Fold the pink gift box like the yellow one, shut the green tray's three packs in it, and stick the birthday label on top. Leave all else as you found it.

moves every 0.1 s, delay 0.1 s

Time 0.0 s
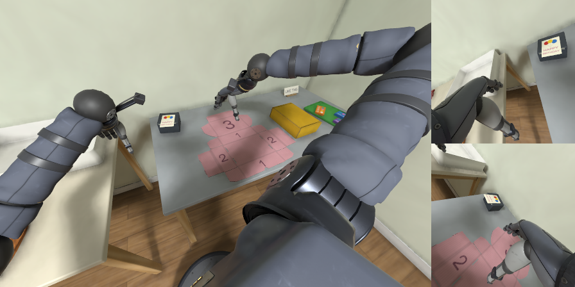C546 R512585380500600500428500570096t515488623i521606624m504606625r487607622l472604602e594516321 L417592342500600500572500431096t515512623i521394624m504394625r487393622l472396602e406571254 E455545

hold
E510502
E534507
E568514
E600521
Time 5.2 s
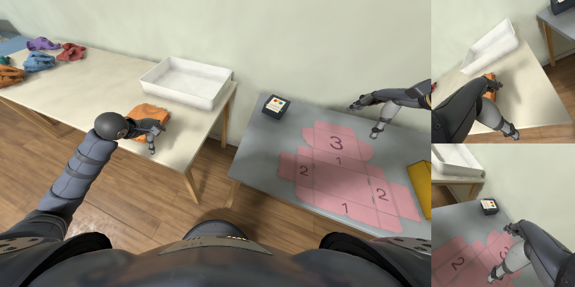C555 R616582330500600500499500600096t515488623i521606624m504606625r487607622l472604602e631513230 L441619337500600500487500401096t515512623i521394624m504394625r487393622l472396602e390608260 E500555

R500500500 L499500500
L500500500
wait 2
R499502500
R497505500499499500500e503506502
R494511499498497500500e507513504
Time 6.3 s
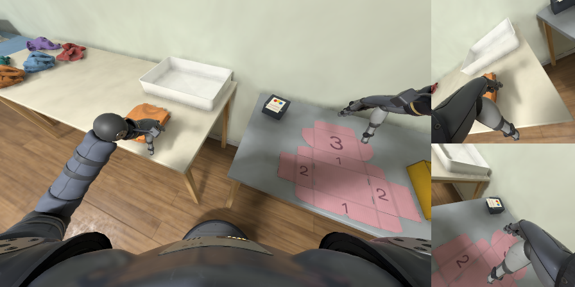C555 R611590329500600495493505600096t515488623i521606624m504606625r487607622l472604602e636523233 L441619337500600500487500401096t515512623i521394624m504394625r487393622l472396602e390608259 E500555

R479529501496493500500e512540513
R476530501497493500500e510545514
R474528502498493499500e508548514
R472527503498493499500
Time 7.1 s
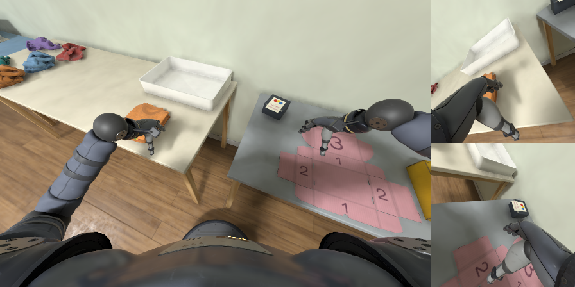C555 R589613331503599489475511596096t515488623i521606624m504606625r487607622l472604602e638566248 L441619337500600500487500401096t515512623i521394624m504394625r487393622l472396602e390608259 E500555

R469513507503499499500e482554517
R470510507503500500500e479551516
R471507506503502500500e477547514
R473505506504503501500e475542513
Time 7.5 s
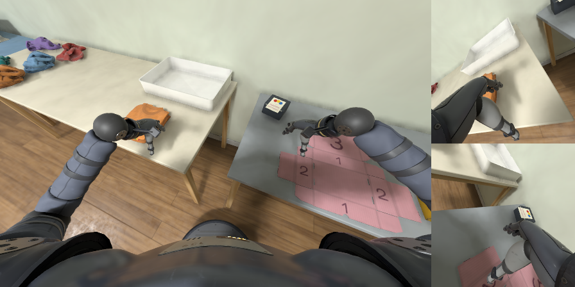C555 R576618334504600494475507596096t515488623i521606624m504606625r487607622l472604602e629588254 L441619337500600500487500401096t515512623i521394624m504394625r487393622l472396602e390608259 E500555

R476502505504504501500e474537511
R479501503503504501500e475533509
R482499503502504501500e476527509
R485499503501504502500e479522507
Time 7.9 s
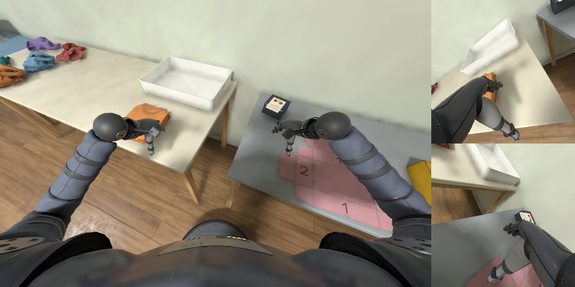C555 R566619336502600498481502598096t515488623i521606624m504606625r487607622l472604602e619602259 L441619337500600500487500401096t515512623i521394624m504394625r487393622l472396602e390608260 E500555

R488499502501503502500e483517505
R492499501501502501500e487512503
R495499500501502500500e492507502
Re497503501
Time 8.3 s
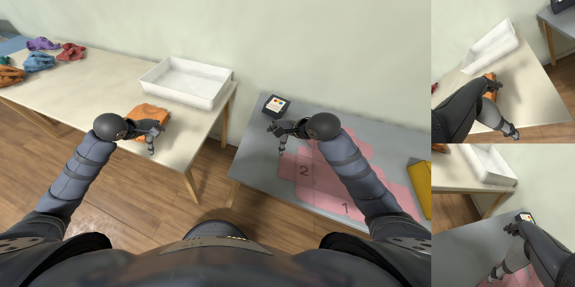C555 R561619337500600500485500599096t515488623i521606624m504606625r487607622l472604602e613607260 L441619337500600500487500401096t515512623i521394624m504394625r487393622l472396602e390608259 E500555

R499500500500500500500
hold
R500500500
hold
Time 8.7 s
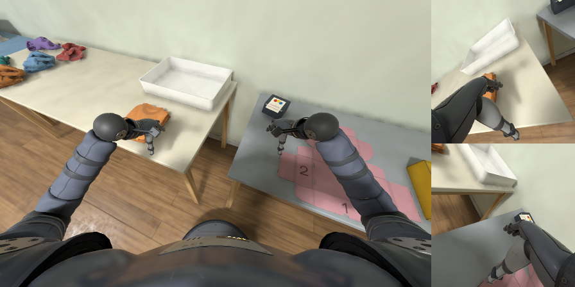C555 R561619337500600500485500599096t515488623i521606624m504606625r487607622l472604602e613608261 L441619337500600500487500401096t515512623i521394624m504394625r487393622l472396602e390608259 E500555

Lt507496501i500497499m500499500
Lt537473501i501491496m500491499r500496499
Lt558443487i503475486m500478495r498487495l497496497
Lt552417467i505469479m500461483r496472485l494491493
Lt512411453i505469475m500464479r496469480l490484486
